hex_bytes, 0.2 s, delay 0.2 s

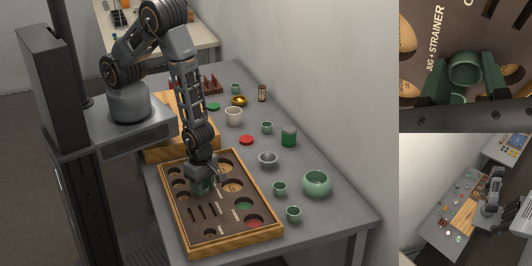R -53 880 1053, 0 100 0, -69 0 -72, 40. Base. Camera 1725, -4 55 84, 100 7 0

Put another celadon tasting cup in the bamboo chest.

80080080080080080068F800800800
